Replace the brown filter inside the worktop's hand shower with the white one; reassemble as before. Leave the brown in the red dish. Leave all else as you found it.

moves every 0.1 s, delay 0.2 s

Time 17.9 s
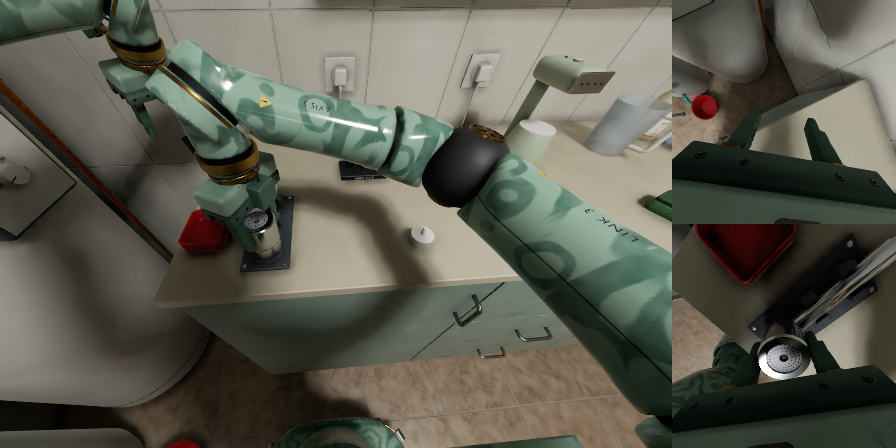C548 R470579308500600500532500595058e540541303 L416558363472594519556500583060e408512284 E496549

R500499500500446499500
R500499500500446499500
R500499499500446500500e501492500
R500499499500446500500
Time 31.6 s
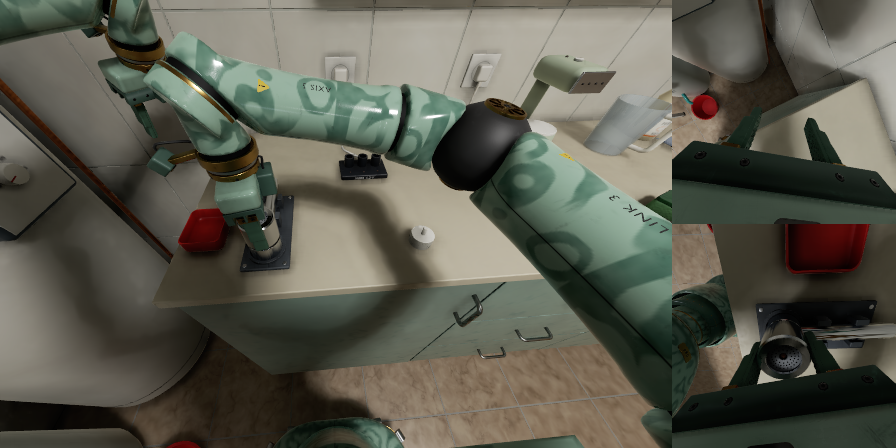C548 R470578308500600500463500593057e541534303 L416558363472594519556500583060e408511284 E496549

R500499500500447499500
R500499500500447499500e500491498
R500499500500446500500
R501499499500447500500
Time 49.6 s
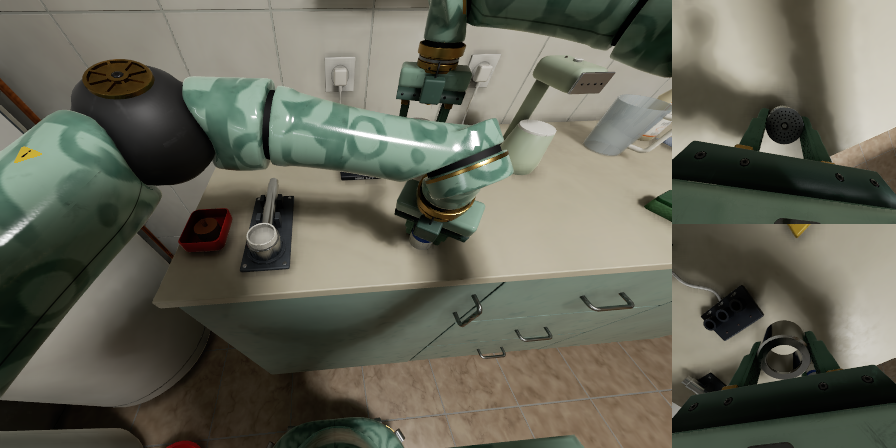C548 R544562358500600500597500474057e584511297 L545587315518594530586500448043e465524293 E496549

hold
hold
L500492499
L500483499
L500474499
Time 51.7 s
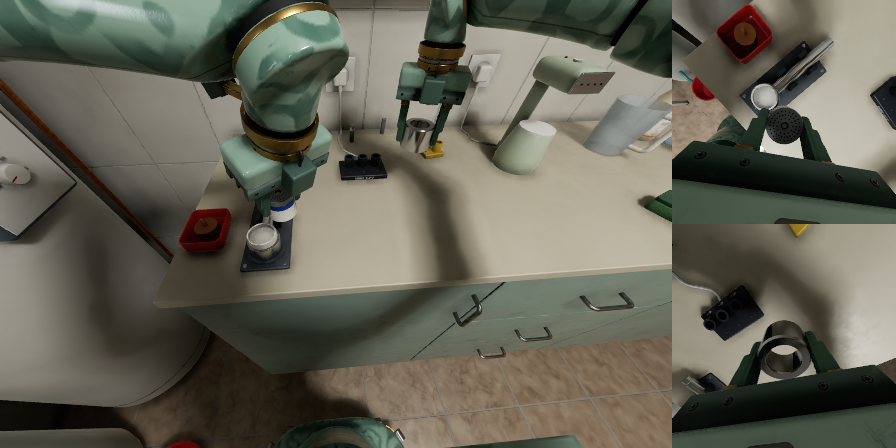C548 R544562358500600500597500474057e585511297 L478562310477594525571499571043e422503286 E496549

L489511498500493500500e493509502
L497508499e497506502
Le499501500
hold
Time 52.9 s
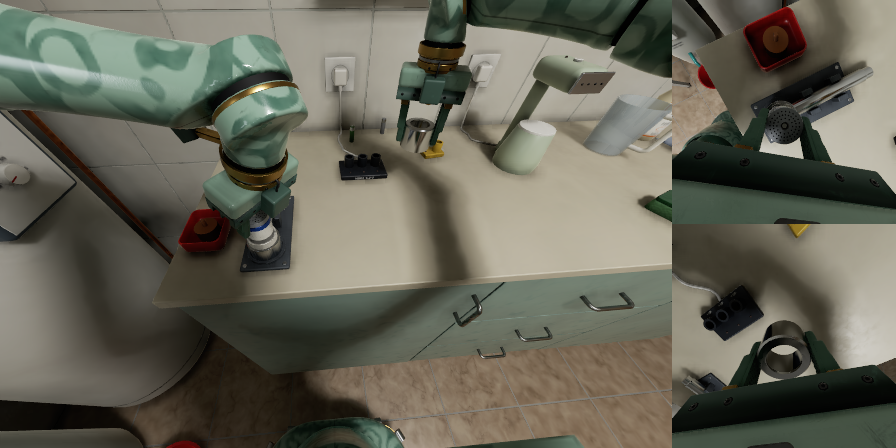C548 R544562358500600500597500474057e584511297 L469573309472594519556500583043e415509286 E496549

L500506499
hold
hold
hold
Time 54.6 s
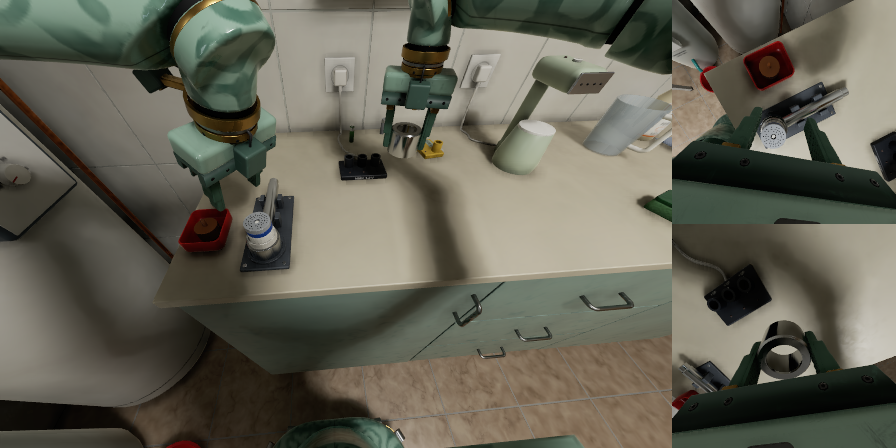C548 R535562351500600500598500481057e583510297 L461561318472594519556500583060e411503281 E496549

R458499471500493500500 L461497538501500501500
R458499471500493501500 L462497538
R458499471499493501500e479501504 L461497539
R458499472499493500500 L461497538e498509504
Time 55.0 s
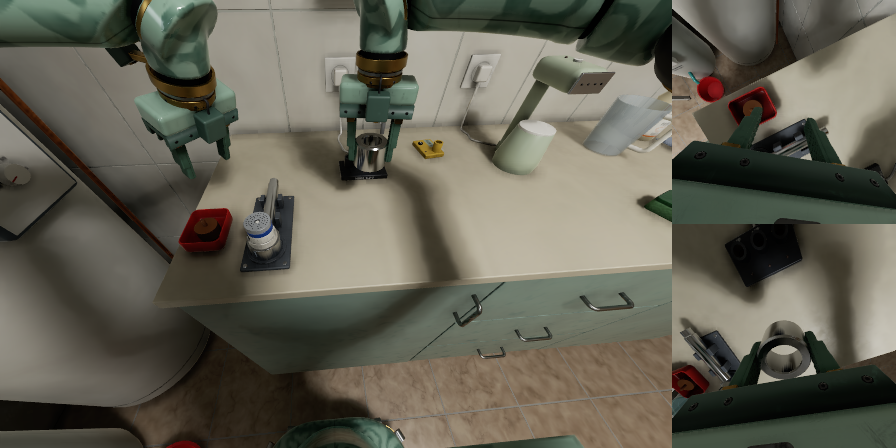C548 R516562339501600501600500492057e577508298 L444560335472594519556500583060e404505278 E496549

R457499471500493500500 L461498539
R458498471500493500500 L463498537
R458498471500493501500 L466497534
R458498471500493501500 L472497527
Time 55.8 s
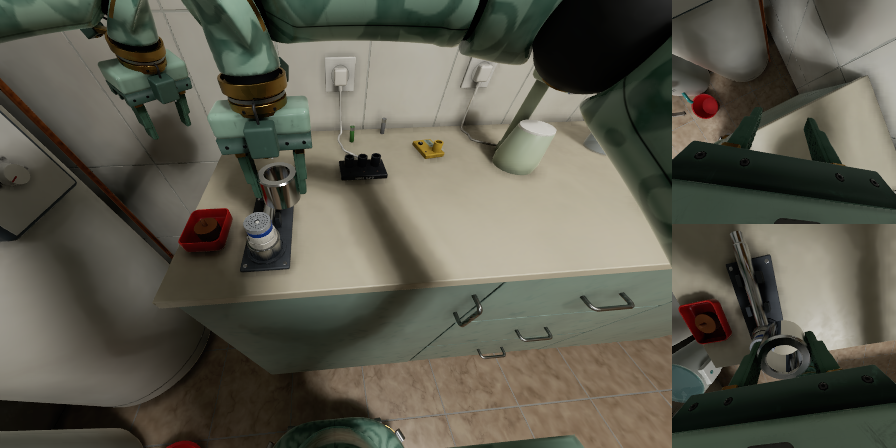C548 R478561314501600500599499514057e551507297 L416558363472594519556500583060e408511284 E496549

R488510492500495501500
R496510497500497500500
hold
hold
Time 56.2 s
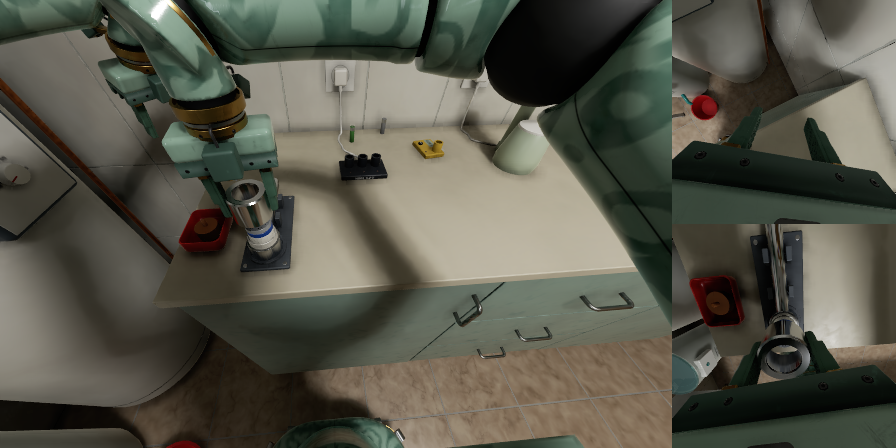C548 R470565309500600500598500522057e542509296 L415558364472594519556500583060e409511284 E496549

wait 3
R501500500
hold
hold
R501499499
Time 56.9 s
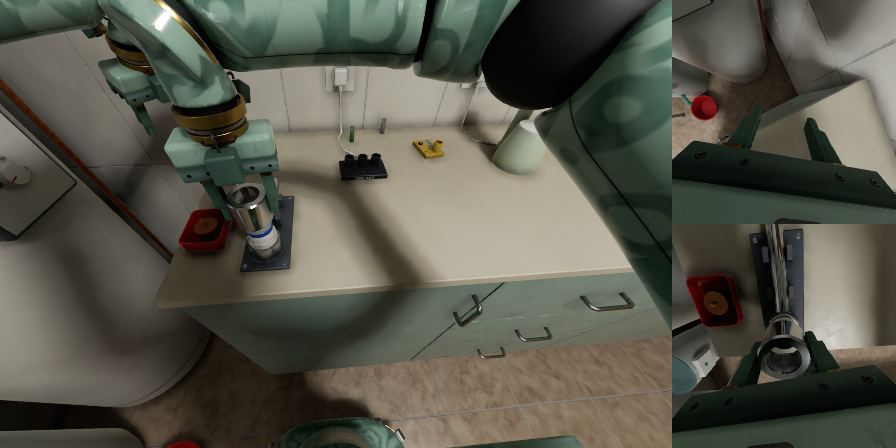C548 R470566309500600500598500522057e541509296 L415558364472594519556500583060e409511284 E496549

hold
R500500499
R499507499501499498500
R499515499501499496500
R498520499501500495500
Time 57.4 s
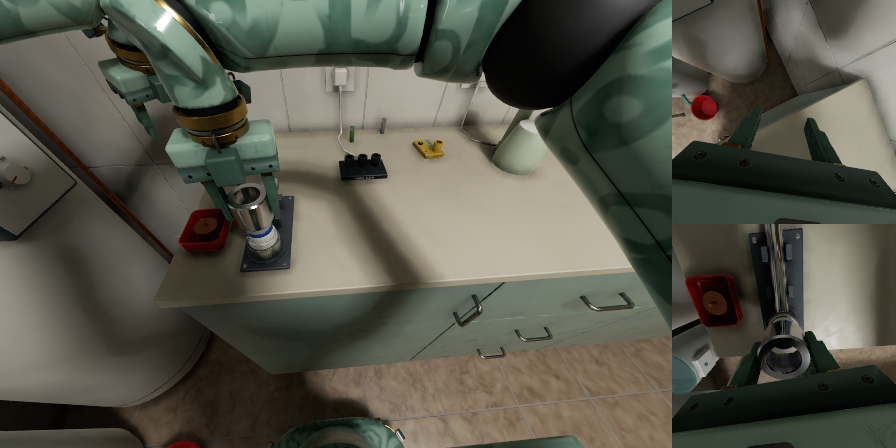C548 R470566309501600500598499522057e542509296 L415558364472594519556500583060e408511284 E496549

R499520499502501494500
R499515499502500495500
R500508499
R503504500
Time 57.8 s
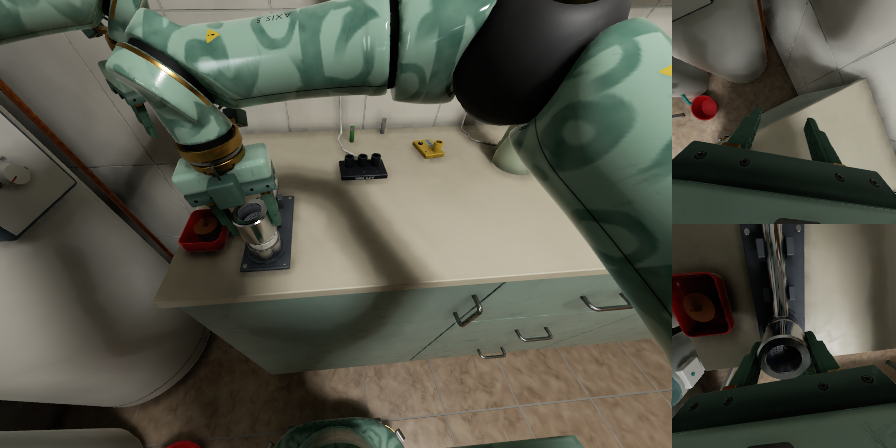C548 R469575308509600502597491522057e537512296 L415558364472594519556500583060e409511284 E496549

R505501501
R504500500499500503500
R502500499499500505500
R500500499498500506500
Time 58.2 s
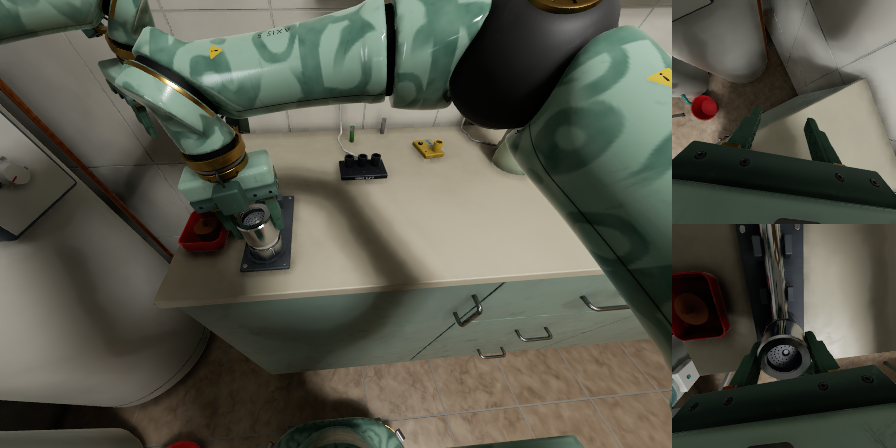C548 R470576308509600502597491523057e536513296 L416558364472594519556500583060e409511284 E496549

R499501499498500506500
R499500499
hold
hold
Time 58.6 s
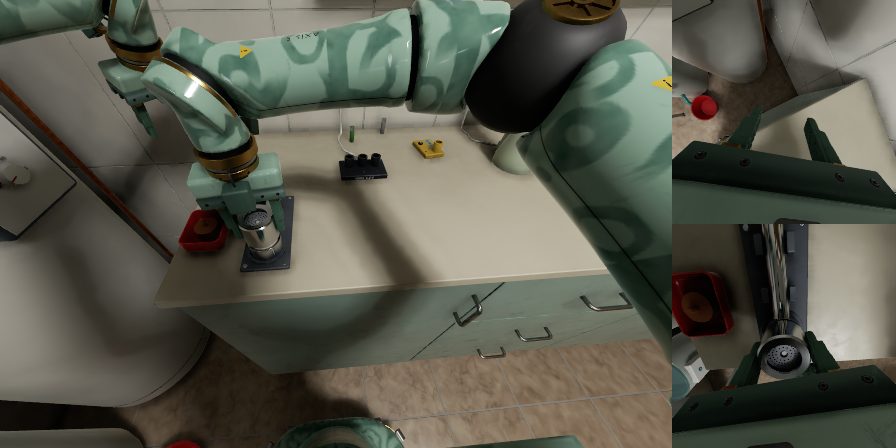C548 R470577308500600500597500523057e542515299 L415558364472594519556500583060e408511284 E496549

hold
R500501500
R500503500500504500500
R500502499500522500500
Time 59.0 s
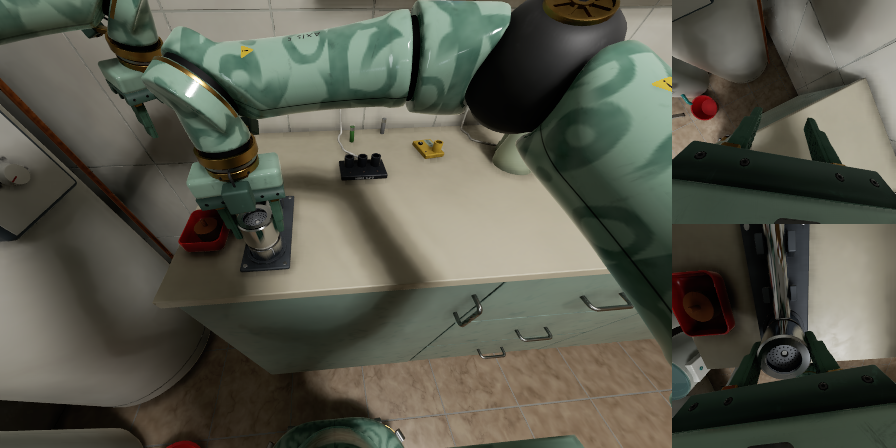C548 R470577308500600500597500523057e542515299 L415558364472594519556500583060e409511284 E496549

R500500499500541501500
R500500499501549501500
R500500499501550500500e501506502
R500501499501551500500
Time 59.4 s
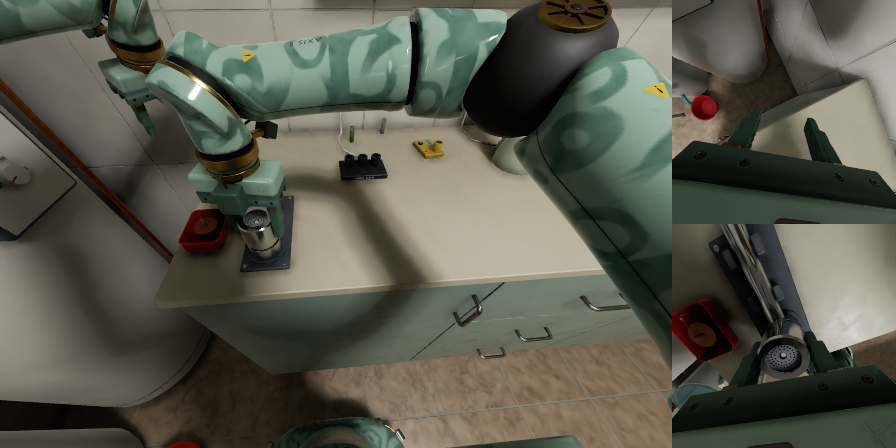C548 R470578308500600499598500481057e542516299 L415558364472594519556500583060e409511284 E496549

R500501500501551501500
R500501500501551501500
R500501500501551500500
R500501500501551500500
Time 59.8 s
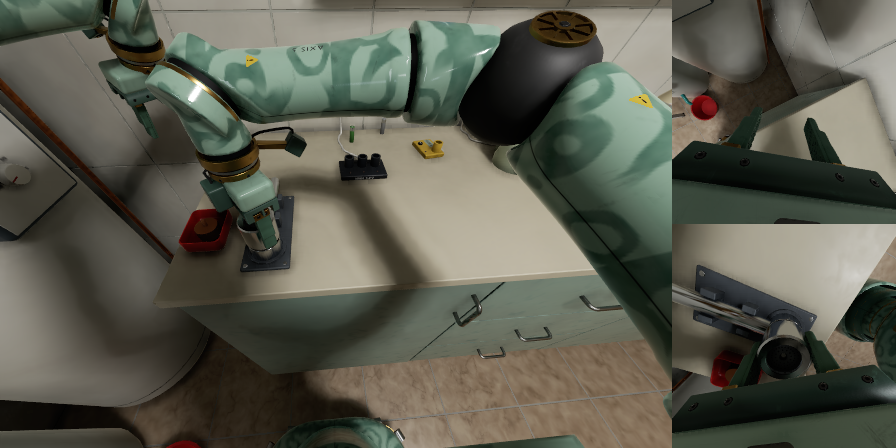C548 R470578308500600500557500418057e542519300 L415558364472594519556500583060e408511284 E496549

R500501500501550500500
R500501500501552500500e501508502
R500501500501551500500
R500501500501550500500
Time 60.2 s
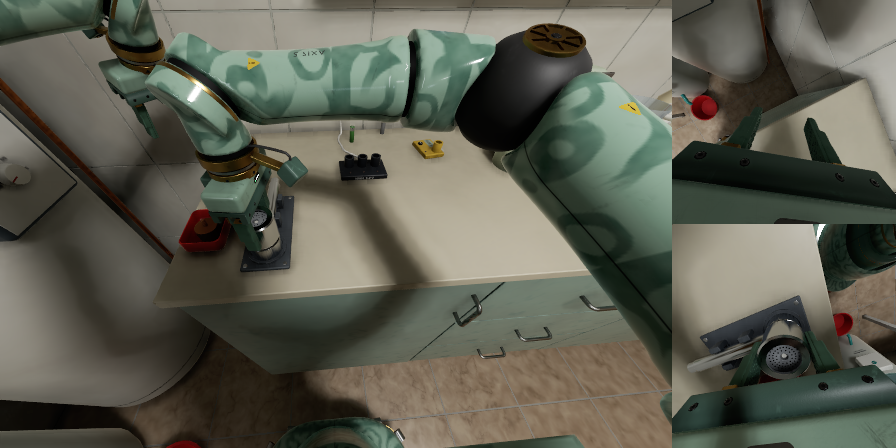C548 R470578308500600500482500402057e542521301 L415558364472594519556500583060e409511284 E496549

R500501500501551500500
R500501500501551500500
R500501500501551500500e500511502
R501501500501551500500
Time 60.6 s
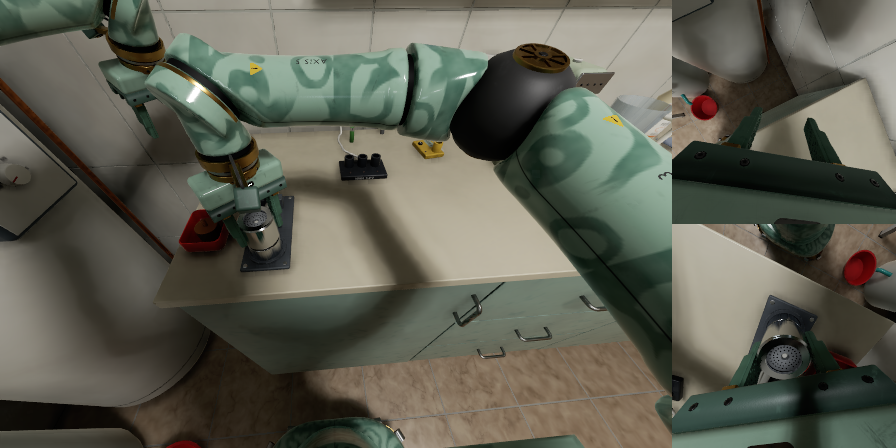C548 R470578308500600500418500443057e542524302 L415558364472594519556500583060e409511284 E496549

R501501500500551500500
R500501500500551500500
R500501500500551500500
R500501500500550500500
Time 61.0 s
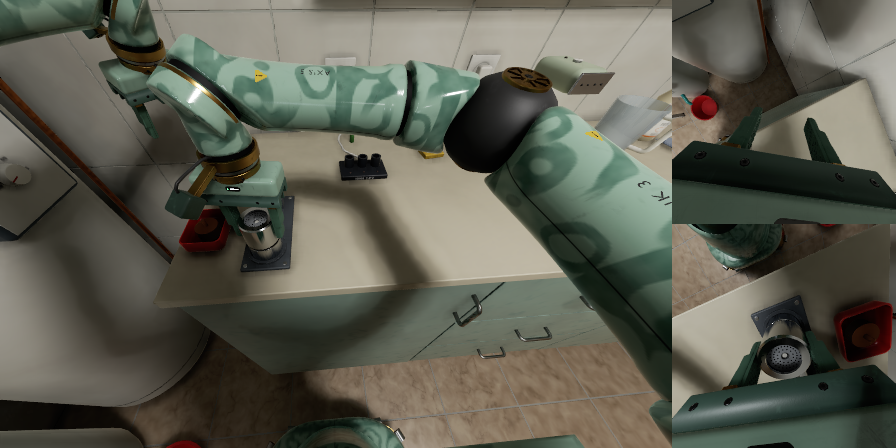C548 R470578308500600500401500517057e542528302 L415558364472594519556500583060e409511284 E496549

R500501500500551500500
R500501499500551500500
R501501499500551500500e498514501
R501500499500551500500
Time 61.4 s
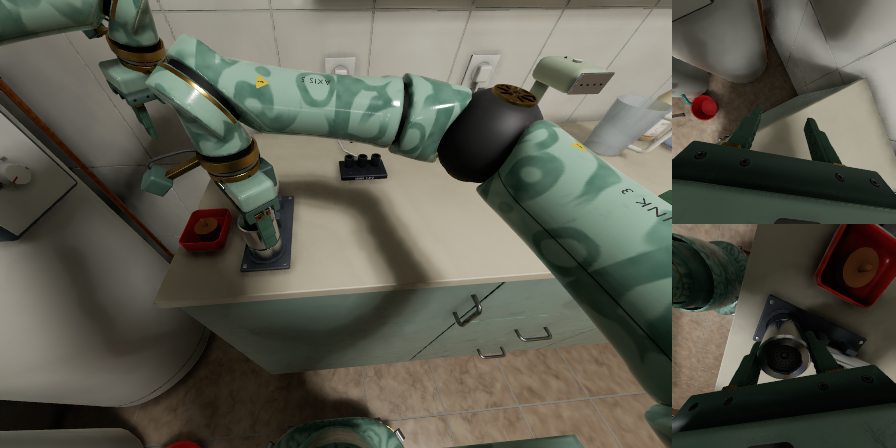C548 R470578309500600500441500581057e542531303 L415558364472594519556500583060e409511284 E496549

R500500499500548500500
R500500499500533500500
R500500499500516500510
R500500499500506500500
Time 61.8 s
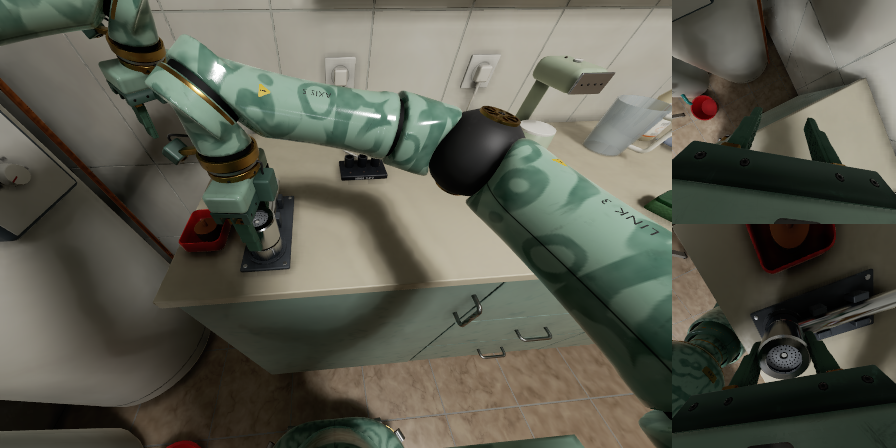C548 R470578308500600500510500600057e541536303 L415558364472594519556500583060e409511284 E496549

hold
hold
R500500500500497500500
R500500500500479500500
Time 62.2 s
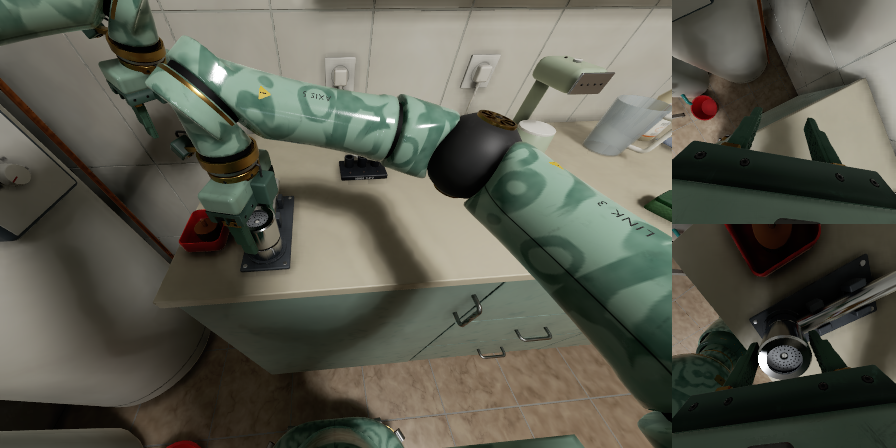C548 R470578308500600500519500598067e541537303 L415558364472594519556500583060e409511284 E496549

R500499499500459500500
R500499499500450500500
R501499500500449500500
R501500500500450500500
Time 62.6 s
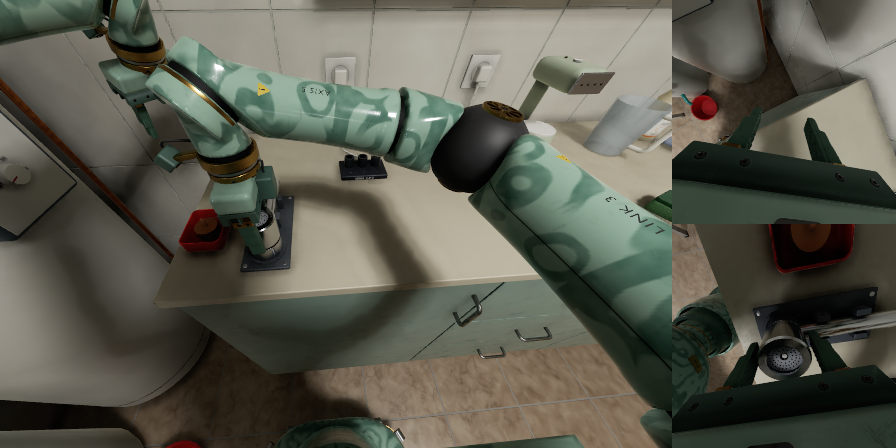C548 R470578308500600500477500597067e541535303 L415558364472594519556500583060e409511284 E496549

R500499499500450500500e501494500
R500499499500449500500
R500499499500450500500
R500499500500450500500
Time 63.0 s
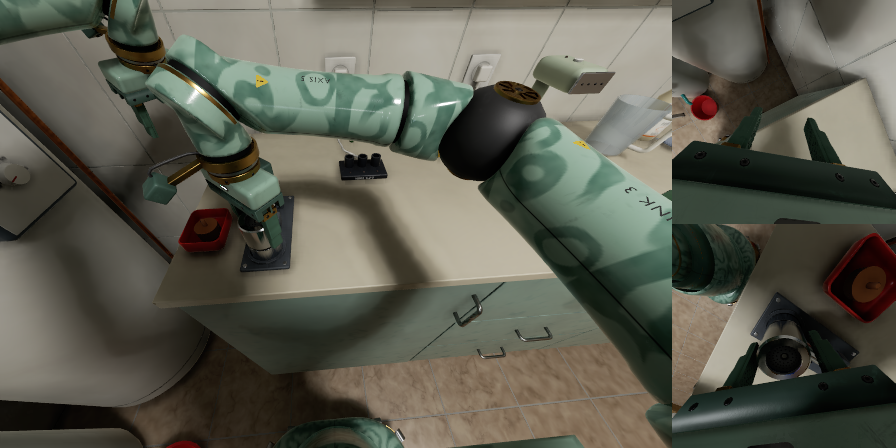C548 R470578308500600500415500553067e542531303 L416558364472594519556500583060e409511284 E496549

R500499500500450500500
R500500500500449500500
R501500499500449500500
R501499499500449500500
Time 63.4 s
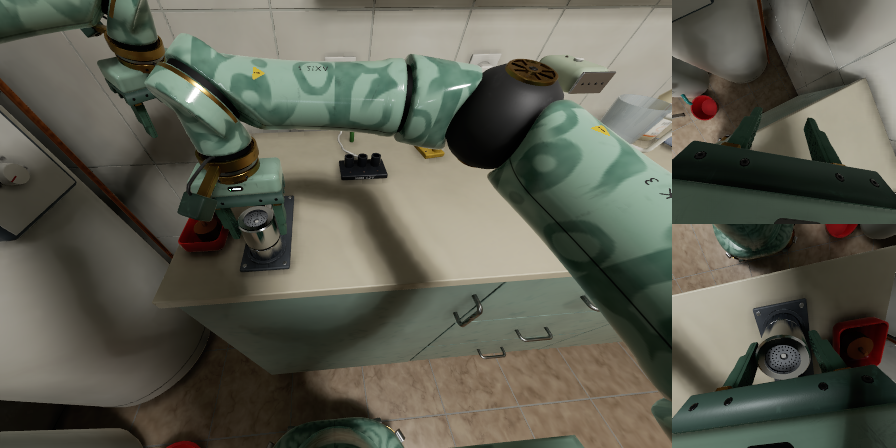C548 R470578308500600500402500479067e542526302 L415558363472594519556500583060e409511284 E496549

R500499499500449500500
R500499499500449500500
R500499500500449499500
R500499500500449500500e499497499
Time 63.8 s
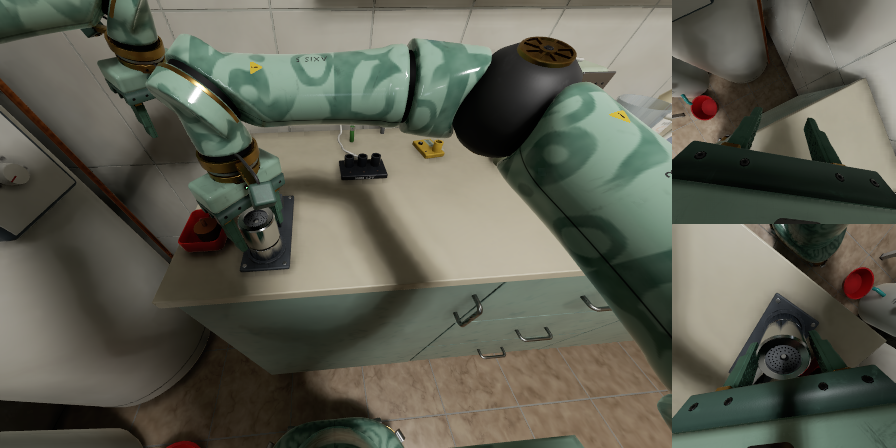C548 R470578308500600500445500416067e542523301 L415558363472594519556500583060e409511284 E496549

R500500499500450500500
R501500499500449500500
R500499499500449500500
R500499500500449500500
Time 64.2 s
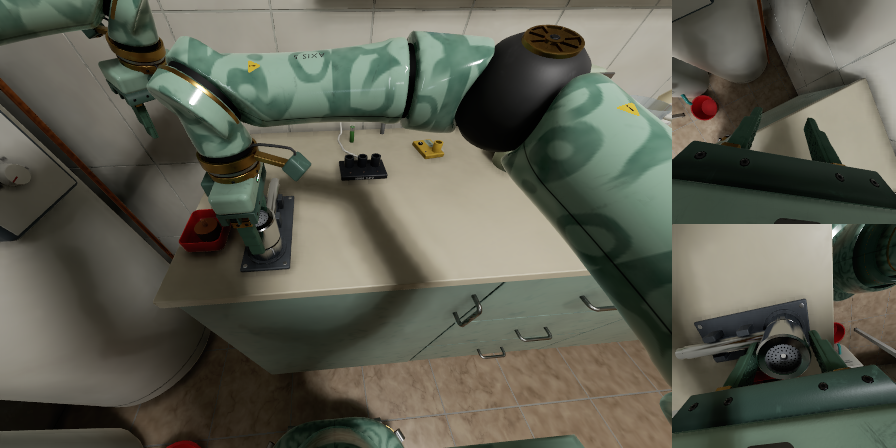C548 R470579308500600500519500402067e542521301 L415558364472594519556500583060e409511284 E496549

R500500500500449499500
R501499499500449499500
R500499499500450500500
R500499499500449500500
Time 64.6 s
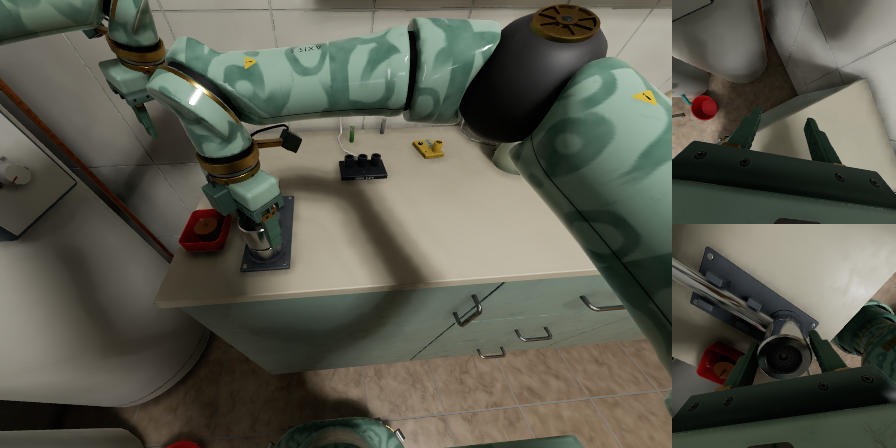C548 R470578308500600500583500444067e542518300 L415558364472594519556500583060e409511284 E496549

R500499500500449500500
R500500499500450499500e500501500
R501500499500453499500
R500500499500470500500
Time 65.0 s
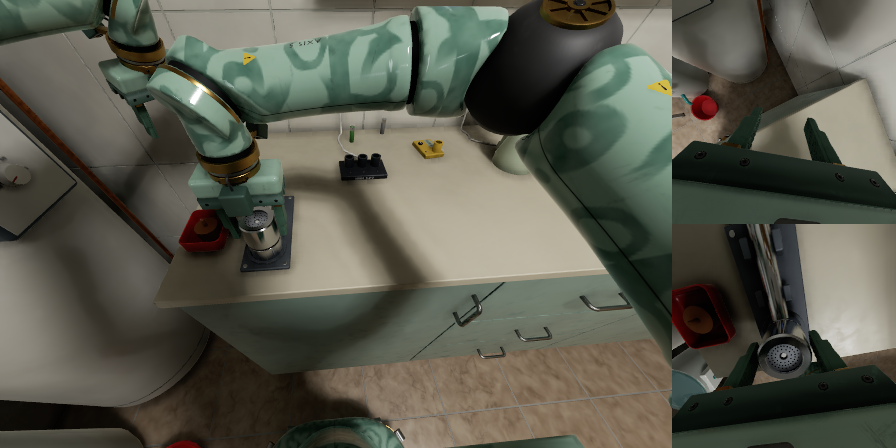C548 R470578309500600500598500518067e542516299 L415558364472594519556500583060e409511284 E496549

R500499500500490500500
hold
R500499499500501500481
hold
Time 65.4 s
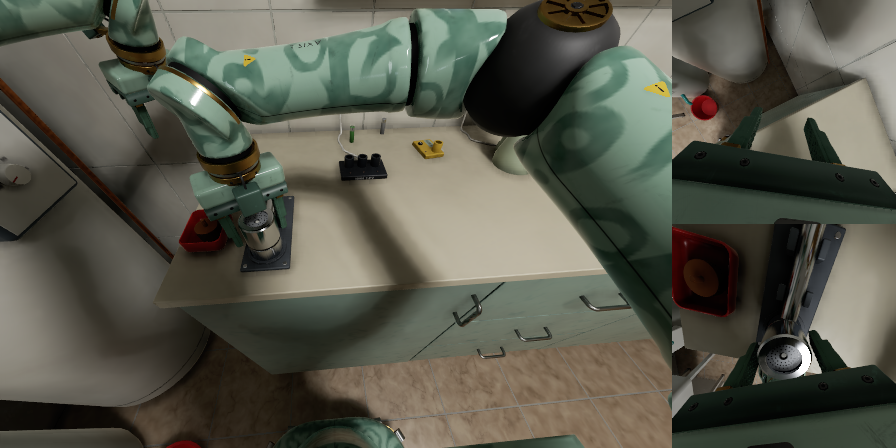C548 R470578308500600500585500552067e542516299 L415558364472594519556500583060e409511284 E496549

R500500500500500500500
hold
hold
hold
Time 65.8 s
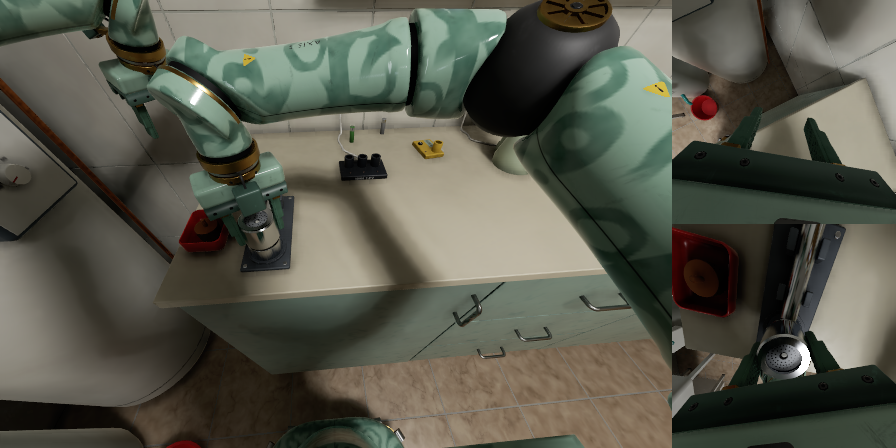C548 R470578309500600500586500552058e542516299 L415558364472594519556500583060e409511284 E496549

R500500499500523500500
R500500499500546500500
R500500499500554500500
R500500500500554500500
R500500500500553501500
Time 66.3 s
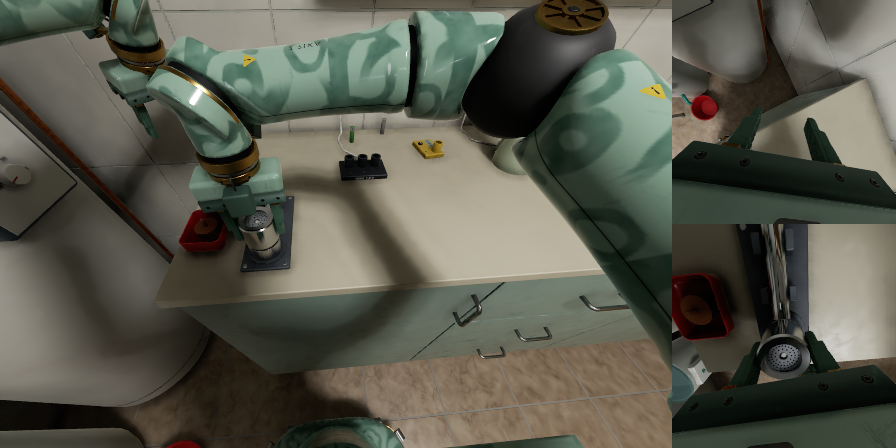C548 R470578308500600500600500510058e542517299 L415559364472594519556500583060e409511284 E496549

R501500499501553501500
R501500499501554500500
R500500500500554500500
R500500500500554501500e501508503
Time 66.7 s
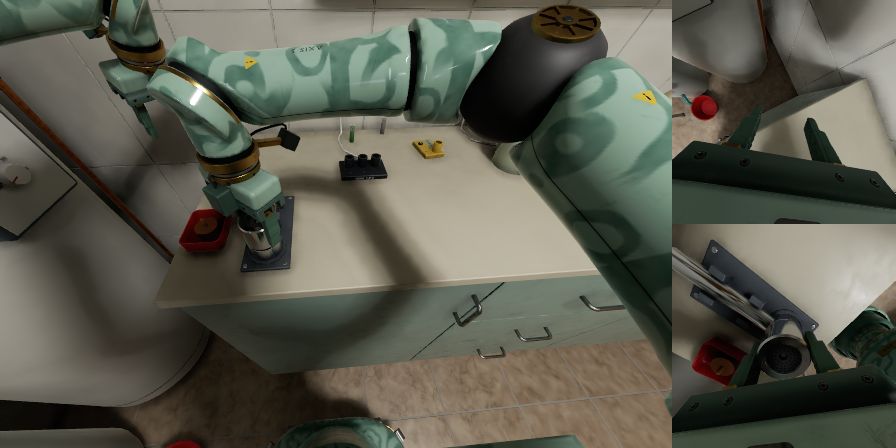C548 R470578308500600500575500434058e542518300 L415559364472594519556500583060e409511284 E496549

R500500500501554501500
R500500499501554500500
R500500499501555500500
R501500499501554501500
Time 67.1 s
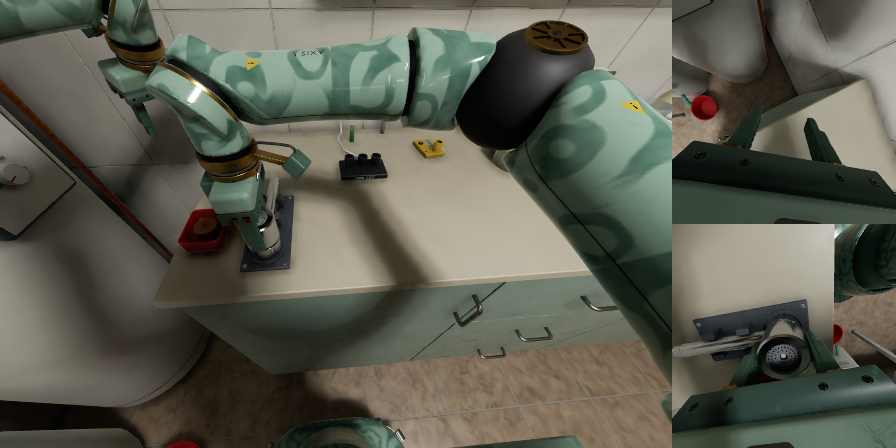C548 R470578308500600499502499400058e542520300 L416558363472594519556500583060e409511284 E496549

R501500500501553501500e501510503
R500500500501554500500
R500500499501554500500
R500500499501554500500
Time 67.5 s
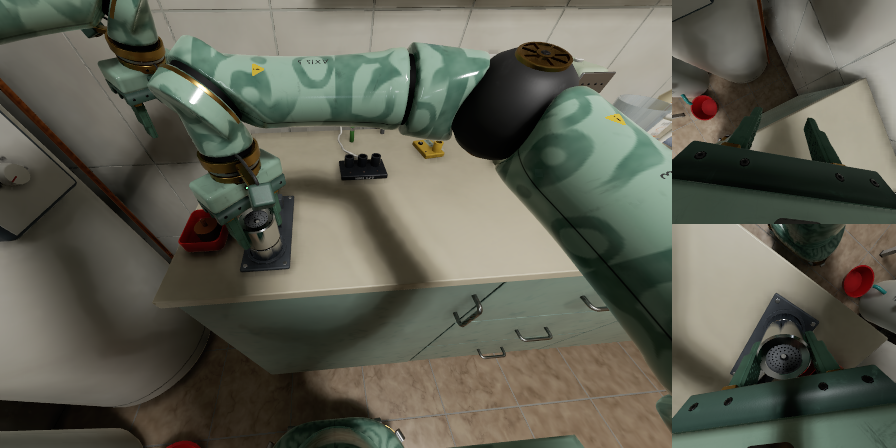C548 R470578308500600500428500430058e543524302 L415558364472594519556500583060e409511284 E496549

R500500500500554500500
R500500500500554500500
R500500499501554500500
R500500499501554500500e500511501
